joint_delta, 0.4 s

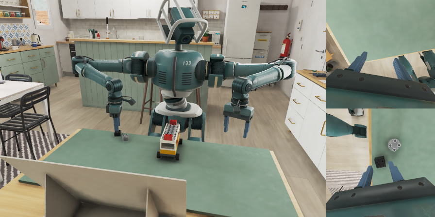R joints 103 67 -112 131 -93 79 -42, 336 -250 63, 0 0 -100, 96 28 0, 45. L joints 121 73 -123 124 -84 83 23, 359 311 108, -1 1 -100, -44 -90 0, 75. Torso joints 351. Base. Camera 1256 174 546, -91 -19 -36, -21 98 1

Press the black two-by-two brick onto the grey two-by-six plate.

R471499488493470473511500 B500500500
